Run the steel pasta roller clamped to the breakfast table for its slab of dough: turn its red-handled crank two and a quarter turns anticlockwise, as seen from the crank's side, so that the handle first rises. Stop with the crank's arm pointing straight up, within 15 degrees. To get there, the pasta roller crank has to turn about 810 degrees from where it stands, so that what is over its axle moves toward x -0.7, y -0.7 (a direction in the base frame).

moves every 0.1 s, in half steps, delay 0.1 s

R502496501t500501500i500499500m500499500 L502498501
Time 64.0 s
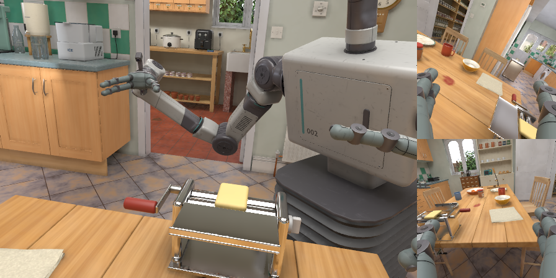C520 R448542457491507401401507509126t500425646i512574647m488574647e525598522 L543535315401507489487462592126t500575645i512426647m488426647e663598342

Rt500499498i500495500m500495500
Rt500508502i500485504m500481505
Rt500510503i500484503m500477505
Rt500512504i500485503m500477504
Rt500509502i500489501m500477502
Rt500507501i500491500m500477500
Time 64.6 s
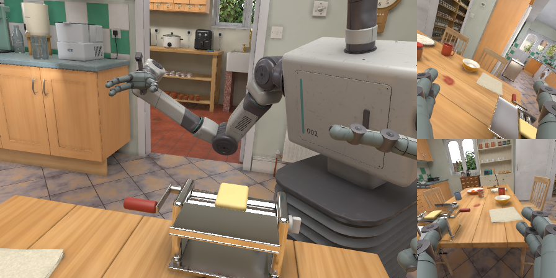C520 R448542457491507401401507509098t500436648i512555650m488548652e525598522 L543535315401507489487462591126t500575645i512426647m488426647e663598342

Rt500506500i500493499m500477498
Rt500506500i500494499m500478497
Rt500508499i500494498m500478495
Rt500510499i500494498m500479493
Rt500511498i500494498m500480492
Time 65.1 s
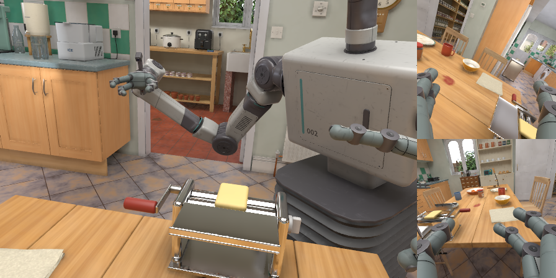C520 R448542457491507401401507509064t500448649i512544649m488514648e525598522 L543535315401507489487462591126t500575645i512426647m488426647e663598342

Rt500511497i500495498m500481490
Rt500508498m500482489
Rm500484489
Rm500489490
R504496499m500493492
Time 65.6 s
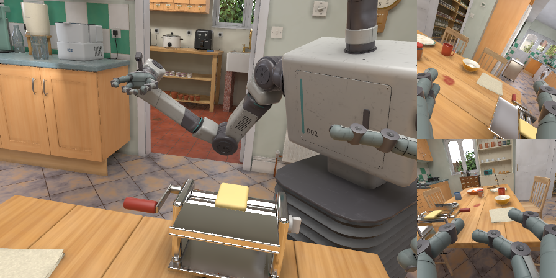C520 R448542457491507401401507509035t500460646i512538646m488486633e525598522 L543535315401507489487462591126t500575645i512426647m488426647e663598342

Rm500496493
R504496501m500497493
Rm500497493
Rm500498493
R504496495501500498500m500498493
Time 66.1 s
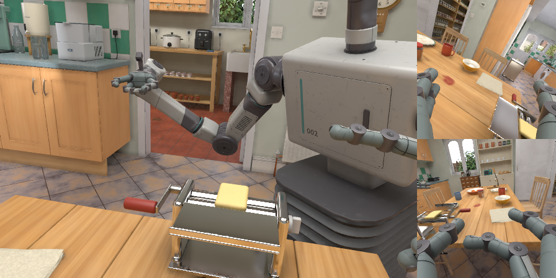C520 R448542457491507401401507509031t500461646i512538646m488479621e525598522 L543535315401507489487462591126t500575645i512426647m488426647e663598342

R507500479504504489500m500499493
R515504459507506479500m500499493
R521506433514510467500m500499493
R526510416517512457500t500502499m500500493
R527510412517514453500t500505498m500500493
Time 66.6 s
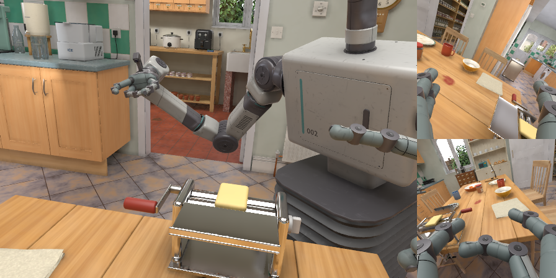C520 R451543446488517402405525516029t500461646i512538646m488477610e525597525 L543535315401507489487462591126t500575645i512426647m488426647e663598342

R526512409517516451500t500504498m500500493
R526512409519514454500t500503498m500500493e447460513
R528514408519514454500t500503498m500501493
R526514409517514453500t500503498
R524514413517514453500t500503497
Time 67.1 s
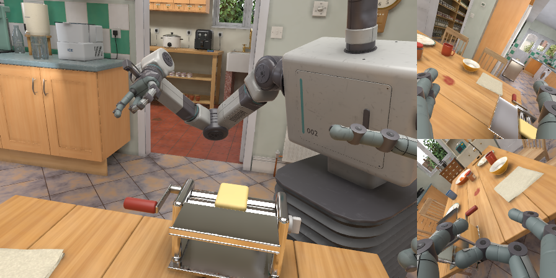C520 R457548423487536408424557533024t500466643i512538646m488478600e514586530 L543535315401507489487462591126t500575645i512426647m488426647e663598342

R525514411519514452500t500503497e417454460
R526516409519514452500t500503498e423470435
R523518411517514453500e434484417
R522518412517514453500e443492408
R523522411519516452500e453498399
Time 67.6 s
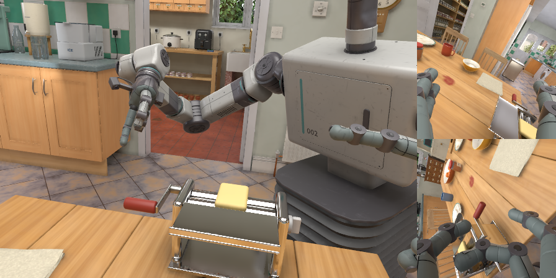C520 R464554396498557418465577554020t500471639i512538646m488478598e494576518 L543535315401507489487462591126t500575645i512426647m488426647e663598342

R524524413519516454500e467500395
R524528415517514453500t500499500
R521532423516512455500
R517528440513510464500
R512522460509508475500
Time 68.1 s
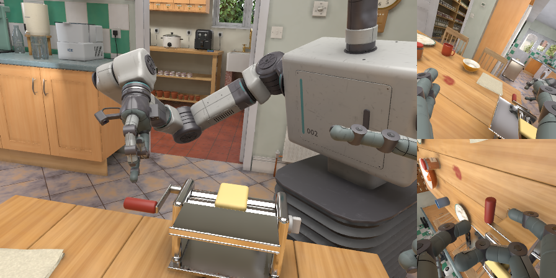C520 R470563373516567427506573568020t500471639i512538646m488478598e485576491 L543535315401507489487462591126t500575645i512426647m488426647e663598342

R506510483
R503502499501502498500
hold
R501496503500500500500
R503500499
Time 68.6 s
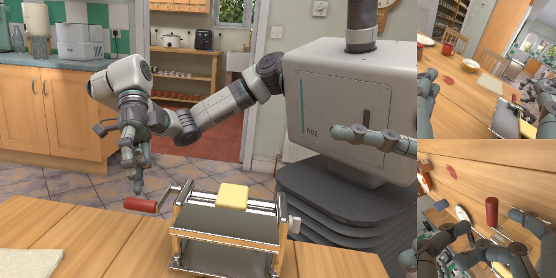C520 R471566369519568429514570570020t500471639i512538646m488478598e485577486 L543535315401507489487462591126t500575645i512426647m488426647e663598342

R505514485
R510528472
R513534464
R512532466
R509524474
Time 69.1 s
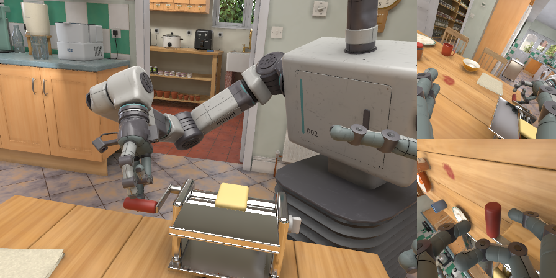C520 R473572363519568429514570570020t500471639i512538646m488478598e486579482 L543535315401507489487462591126t500575645i512426647m488426647e663598342

R507516481
R503506492
R503500499
hold
hold
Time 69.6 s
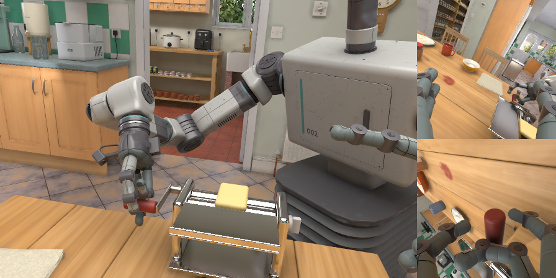C520 R474576359519568429514570570020t500471639i512538646m488478598e487580480 L543535315401507489487462591126t500575645i512426647m488426647e663598342

hold
hold
R499496504
hold
hold
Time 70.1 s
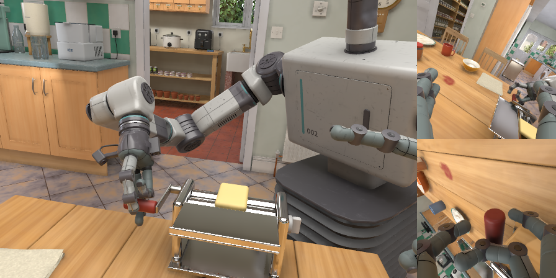C520 R474576359519568429514570570020t500471639i512538646m488478598e487580480 L543535315401507489487462591126t500575645i512426647m488426647e663598342

Rt500495501i500499500
Rt500508500i500487501
Rt500518500i500488502
Rt500518501i500488502
Rt500518499i500487500
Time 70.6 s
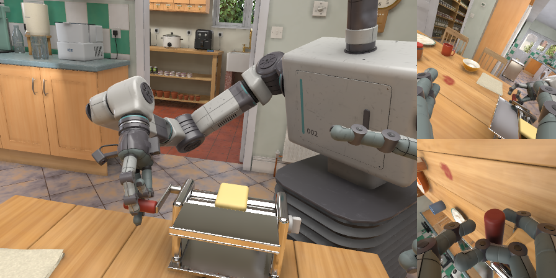C520 R474576359519568429514570570005t500481640i512528648m488478598e487580480 L543535315401507489487462591126t500575645i512426647m488426647e663598342

Rt500514498i500485498
Rt500510498i500484497
Rt500505500i500488498
Rt500505498
Rt500507494i500492498
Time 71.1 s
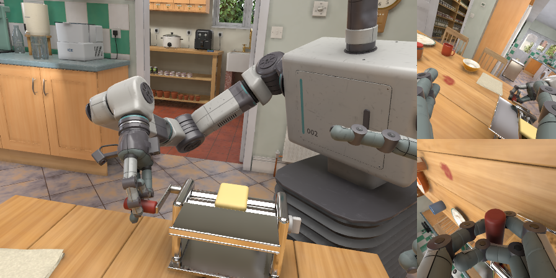C520 R474576359519568429514570570000t500496640i512510647m488478598e487580480 L543535315401507489487462591126t500575645i512426647m488426647e663598342

Rt500506495i500490497
Rt500505495i500487495
Rt500506495i500487494
R501492504i500487494
R501484504t500508493
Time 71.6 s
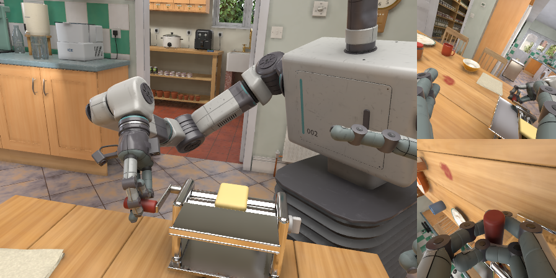C520 R474576359519568429514570570000t500496638i512505645m488478597e487580480 L543535315401507489487462591126t500575645i512426647m488426647e663598342

R502472507
R502458511
R503446520503500499500t500501503i500502501
R508438539504500499500t500504502i500503501m500500502e485480501
R511438553506500500500t500506502i500504501m500501504
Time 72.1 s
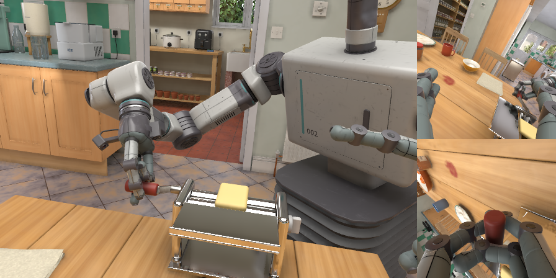C520 R474567361519568429515569571000t500496639i512507646m488478597e485577479 L543535315401507489487462591126t500575645i512426647m488426647e663598342

R514448569509500499500t500508498i500500499m500500501
R514462579509500499500t500511494i500496498
R516488586509500499500t500506495i500491496m500500499
R516508586510500497500
R515528577510498497500
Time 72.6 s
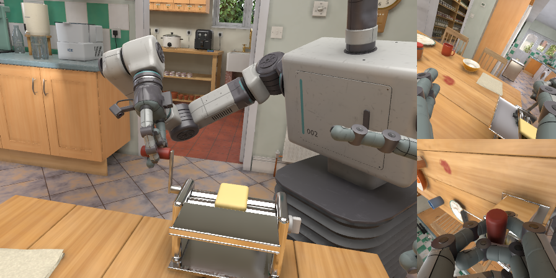C520 R478559380519573434515564575000t500499639i512509646m488479599e483574489 L543535315401507489487462591126t500575645i512426647m488426647e663598342

R513544570509498499500t500498498i500495499
R510560556t500495498i500494499e530522559
R508570539504500499500t500495499m500499499e534526548
R502580518t500501497i500497500
R499586496t500508494i500500501
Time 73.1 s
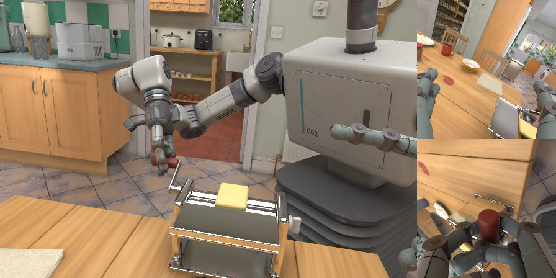C520 R481573394520576438516560578000t500491640i512503645m488478596e490578506 L543534315401507489487462592126t500575645i512426647m488426647e663598342

R495582473498500499500t500515492i500504501m500501504
R493570455496500501500
R490558439493500502500t500505502i500502498m500502504
R489540430493500502500t500504503i500498497m500503505
R487518423493500502500t500503503i500494495m500503505
